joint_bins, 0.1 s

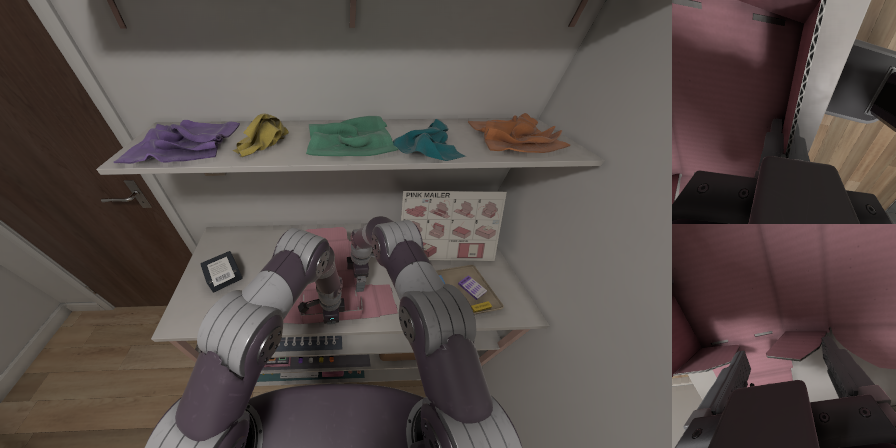R joints -11 61 17 64 0 37 -82, 548 -93 66, 1 0 -100, 100 6 1, 87. L joints -27 52 28 85 1 14 -60, 409 11 18, 0 -1 -100, -100 -7 0, 7. Torso joints 782. Base. Camera 22 -1 862, 72 -1 -70, -1 -100 0

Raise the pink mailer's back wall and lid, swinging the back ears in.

128 125 130 132 128 126 128 233 128 128 128 128 128 128 128 0 128 128 128 128
